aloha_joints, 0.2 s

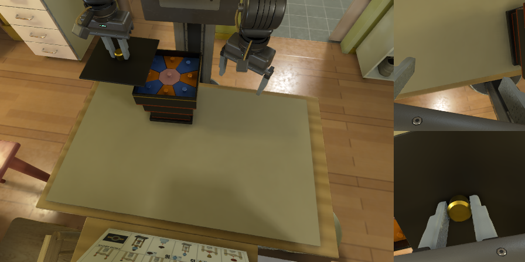R joints 135 26 -109 124 -69 34 11, 416 -173 243, 0 0 -100, -8 -100 0, 28. L joints 131 25 -114 115 -69 31 -32, 467 178 222, 1 -1 -100, -50 -86 0, 110. Torso joints 640. Base. Camera 884 85 696, -46 -3 -89, -8 100 1
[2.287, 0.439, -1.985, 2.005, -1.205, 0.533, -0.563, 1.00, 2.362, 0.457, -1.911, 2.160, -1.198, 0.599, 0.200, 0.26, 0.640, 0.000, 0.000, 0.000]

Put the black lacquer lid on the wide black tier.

[2.297, 0.519, -2.046, 1.994, -1.232, 0.524, -0.681, 1.00, 2.330, 0.313, -1.873, 2.074, -1.164, 0.603, 0.246, 0.21, 0.640, 0.000, 0.000, 0.000]
